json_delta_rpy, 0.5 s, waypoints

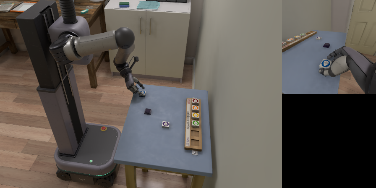R 403 -48 29, 76 -2 -65, -3 -100 0, 25, tips 13 13 105, 13 65 106, 5 36 62, -8 34 56. Base. Camera 582 -1036 851, -14 75 -64, 98 17 -1

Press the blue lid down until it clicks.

{"arm": {"position": {"x": 0.8, "y": 21.1, "z": -6.8}, "rotation": {"roll": 6.3, "pitch": 0.8, "yaw": 0.2}, "thumb": {"thumb_x": 0.1, "thumb_y": 0.6, "thumb_z": 0.0}, "index": {"index_x": 0.0, "index_y": 0.5, "index_z": 0.0}, "middle": {"middle_x": 0.0, "middle_y": 0.1, "middle_z": -0.6}, "ring": {"ring_x": 0.0, "ring_y": 0.0, "ring_z": 0.1}}, "base": {"forward": -0.4, "left": -0.2, "turn_left": 0.0}}
